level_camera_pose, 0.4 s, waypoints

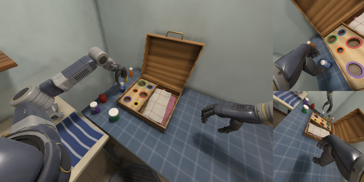R 302 367 169, 0 100 0, -69 0 72, 41, tips 15 19 124, 21 75 125, 4 75 125, -13 75 122, -27 78 109. L -101 415 508, 0 100 0, -53 0 -85, 52, tips 14 -13 124, 21 -80 126, 4 -80 125, -13 -80 122, -27 -83 109. Base. Head 11 46. Camera 530, 0 72 69, 100 0 0
R575592292500600500431500572041t500500500i500500500m500500500r500500500l500500500 L475604377500600500447500415052t500500500i500500500m500500500r500500500l500500500 B500500500 E500500

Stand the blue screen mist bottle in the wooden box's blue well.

R575592292500600499431500572041 L475618377500600500447500415052
